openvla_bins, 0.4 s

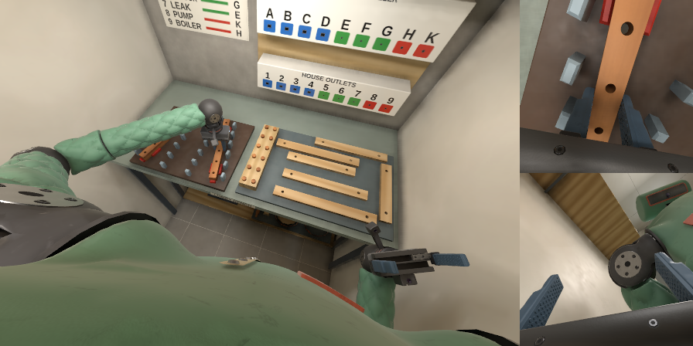R 303 166 380, -11 -37 -92, -99 13 6, 110. L -179 -115 928, 0 52 86, -100 -8 5, 29. Base. Camera 1631, 0 -52 -85

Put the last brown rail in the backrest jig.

128 128 128 128 128 128 255 128 128 128 128 128 127 98 128 128 128
